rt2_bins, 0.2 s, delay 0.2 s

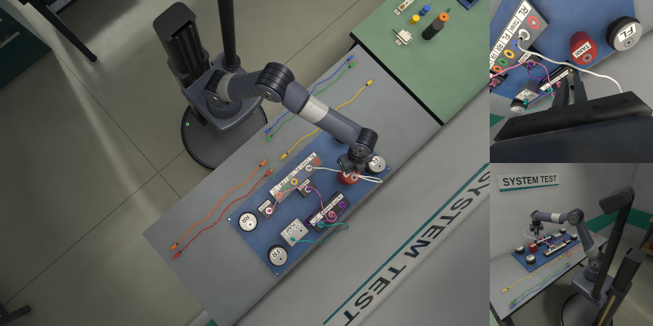R 639 134 218, 28 -12 -95, 39 92 0, 12. Base. Camera 466 -250 1370, -10 10 -99, 68 73 0

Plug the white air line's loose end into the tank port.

0 134 135 106 118 111 105 254 128 128 128
